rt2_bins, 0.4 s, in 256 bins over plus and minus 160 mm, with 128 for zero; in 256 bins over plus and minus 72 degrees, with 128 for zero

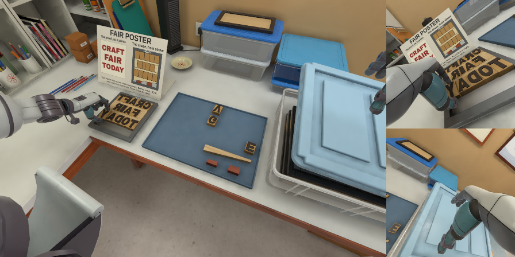R 650 -168 1201, 0 0 -100, 100 0 0, 119, tips 21 -14 152, 30 130 154, 6 130 155. L 446 702 824, 24 3 -97, -96 -13 -24, 28, tips 21 -25 153, 22 -91 154, 9 -55 78. Camera 161 37 1467, 52 30 -80, 50 -87 0

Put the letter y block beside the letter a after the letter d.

0 128 128 128 128 128 128 0 128 128 128 128 128 128 128 128 128 128 128 128 128 128 128 228 128 128 128 128 128 128 128 128 128
